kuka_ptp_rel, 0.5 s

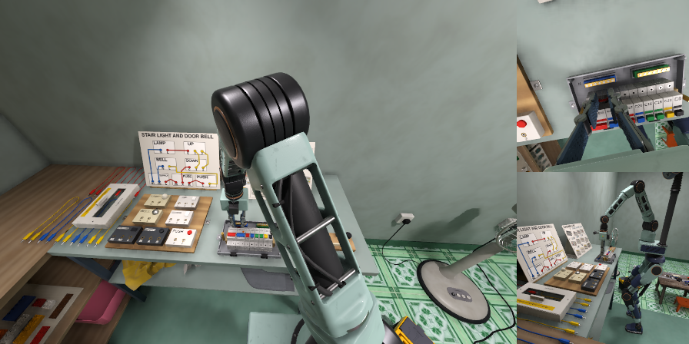R joints -43 33 -13 112 13 38 18, 404 242 64, -4 0 -100, 5 -100 0, 21. Torso joints 350. Base. Camera 5 139 695, 76 4 -65, 5 -100 0

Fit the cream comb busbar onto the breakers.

GRIP(36.1)
